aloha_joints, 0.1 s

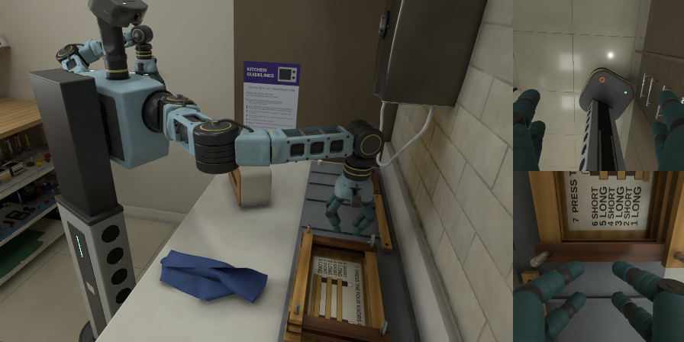R joints 83 119 -82 79 -86 93 24, 179 -703 91, 0 1 -100, -45 90 1, 27, tips 18 -22 131, 19 21 131, -19 22 131, -19 -22 131. L joints 128 75 -96 130 -62 107 -3, 322 259 222, 0 0 -100, 48 -88 0, 112, tips 19 66 131, 19 -66 131, -19 -66 131, -19 66 131. Torso joints 694. Base. Camera -486 -946 563, 70 55 -45, 63 -78 2
[2.227, 1.303, -1.667, 2.260, -1.080, 1.866, -0.049, 1.00, 0.019, 0.066, 0.131, 0.019, -0.066, 0.131, -0.019, -0.066, 0.131, -0.019, 0.066, 0.131, 1.450, 2.079, -1.439, 1.378, -1.507, 1.615, 0.414, 0.24, 0.018, -0.022, 0.131, 0.019, 0.021, 0.131, -0.019, 0.022, 0.131, -0.019, -0.022, 0.131, 0.694, 0.000, 0.000, 0.000]

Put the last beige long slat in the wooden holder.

[2.228, 1.303, -1.667, 2.260, -1.078, 1.867, -0.048, 1.00, 0.019, 0.066, 0.131, 0.019, -0.066, 0.131, -0.019, -0.066, 0.131, -0.019, 0.066, 0.131, 1.435, 1.938, -1.432, 1.262, -1.519, 1.595, 0.437, 0.27, 0.018, -0.024, 0.131, 0.019, 0.023, 0.132, -0.019, 0.024, 0.131, -0.019, -0.024, 0.131, 0.694, 0.000, 0.000, 0.000]
